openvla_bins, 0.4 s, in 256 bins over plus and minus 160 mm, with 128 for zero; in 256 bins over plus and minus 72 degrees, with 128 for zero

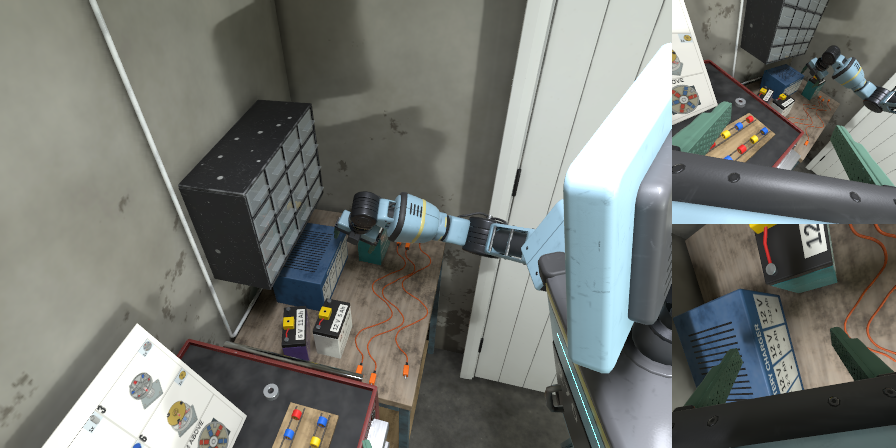R 53 52 1322, -10 43 90, 91 40 -9, 98. L -12 336 627, -15 -40 90, 95 -30 3, 110. Base. Camera 1077, -9 -75 -66

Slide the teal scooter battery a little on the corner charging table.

154 94 155 144 145 114 227 128 128 128 128 128 128 255 128 128 128
